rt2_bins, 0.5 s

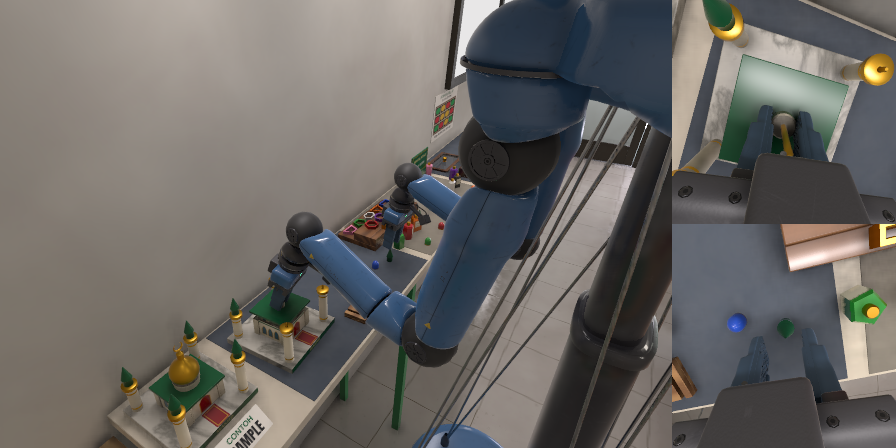R 435 -249 74, 16 -1 -99, -6 -100 0, 34. L 520 171 105, 34 5 -94, 16 -99 0, 23. Base. Camera -12 735 754, 48 -72 -50, -84 -55 -1

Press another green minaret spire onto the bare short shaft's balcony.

0 127 128 88 127 126 128 163 128 127 117 128 128 128 255 128 128 128
